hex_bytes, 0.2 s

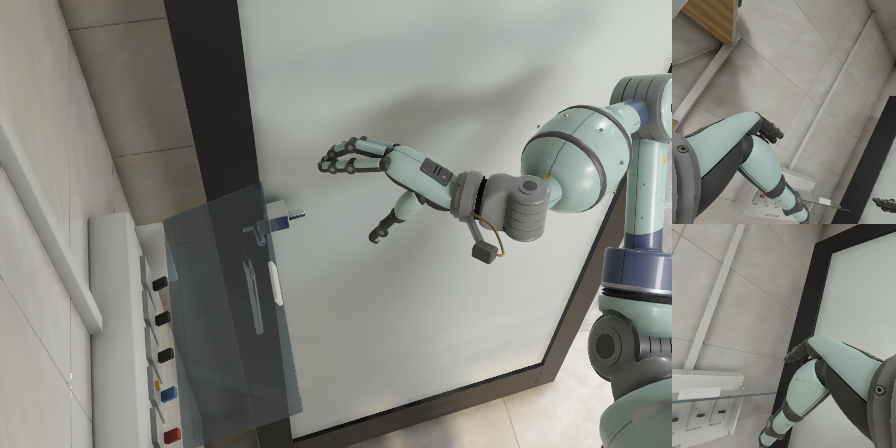R 18 867 658, -76 64 7, -54 -69 48, 96, tips 15 -12 123, 21 106 124, 4 106 125, -13 107 122. L 84 817 270, -40 20 89, 86 42 29, 96, tips 15 12 123, 21 -106 124, 4 -106 125, -13 -107 122. Camera 2362, 0 81 58, 100 0 0

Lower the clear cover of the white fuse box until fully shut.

9057DAA2885D7416D5000800800800800800800800800800800800800800800800800800800000800800800800800800800800800800800800
